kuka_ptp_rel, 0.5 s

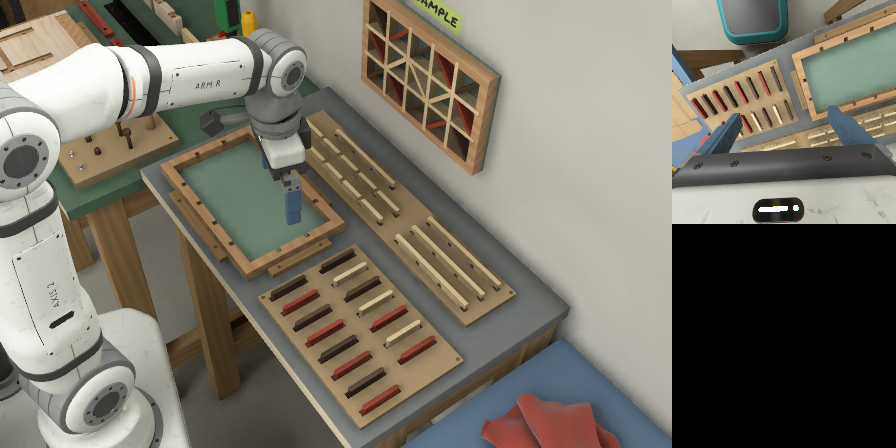R joints -28 -2 116 0 66 28, 391 178 224, 0 0 -100, 0 100 0, 110. Torso joints 480. Camera 195 -602 1049, 23 62 -75, 94 -34 0

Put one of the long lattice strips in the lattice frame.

PTP_REL {A1 -0.91, A2 2.56, A3 -2.08, A4 -0.02, A5 -0.50, A6 8.78}
GRIP(62.3)
